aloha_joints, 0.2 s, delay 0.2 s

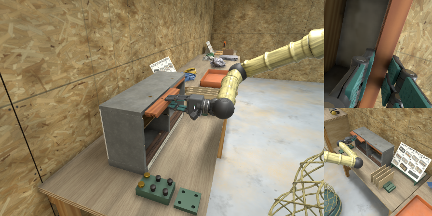R joints 54 38 96 115 149 -89 2, 792 -106 312, 98 -22 -1, 1 0 100, 22. Torso joints 796. Base. Camera 700 654 632, 15 -90 -42, -99 -16 -1
[0.950, 0.664, 1.683, 2.012, 2.592, -1.550, 0.041, 0.19, 0.796, 0.000, 0.000, 0.000]

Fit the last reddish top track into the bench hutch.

[0.936, 0.660, 1.670, 1.989, 2.571, -1.539, 0.065, 0.00, 0.796, 0.000, 0.000, 0.000]
